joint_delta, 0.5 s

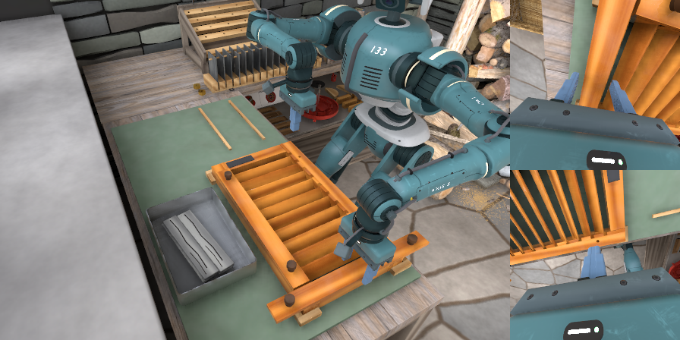R joints 102 2 -87 87 -78 94 -96, 398 73 981, 0 -1 -100, 1 -100 1, 0. L joints 111 65 -122 77 101 -80 9, 484 481 881, 0 0 -100, 2 -100 0, 57. Torso joints 323. Base. Camera 883 771 1544, -34 -67 -66, -89 46 0

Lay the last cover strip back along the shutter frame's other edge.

R500500500500500500500501 L486499501500498513498447 B500500500
